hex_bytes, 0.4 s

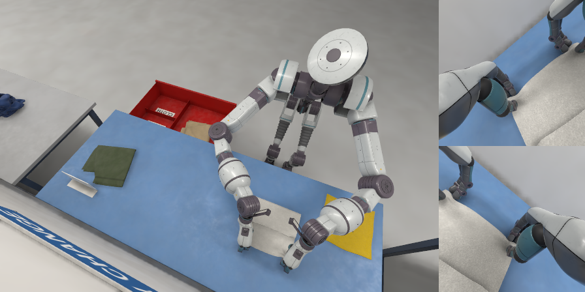R 114 1192 188, 1 100 4, -24 4 -97, 15, tips 22 43 151, 30 76 153, 6 81 154. L 316 1191 104, 2 100 3, 55 -4 83, 15, tips 22 -42 151, 30 -75 153, 6 -79 154. Base. Camera 2011, -1 84 54, 100 2 0

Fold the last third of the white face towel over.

8067CB80985480E802FFF80F88E7CC7F37917D98007A77E37FB83180D7C67F5802FFF80A7997EE8018527EA8008367F8800800800
